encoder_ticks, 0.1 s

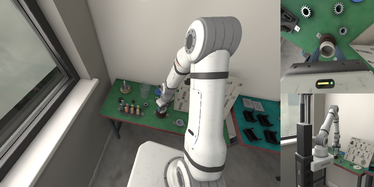R joints -21 35 129 0 17 -28, 433 145 831, 0 0 -100, 75 -66 0, 50. Torso joints 524. Base. Camera -5 173 1547, 58 18 -80, 30 -95 0
1806,2448,3511,2051,2236,1732,50,524,0,0,2048

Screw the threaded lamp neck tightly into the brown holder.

1804,2448,3516,2030,2227,2090,44,524,0,0,2048
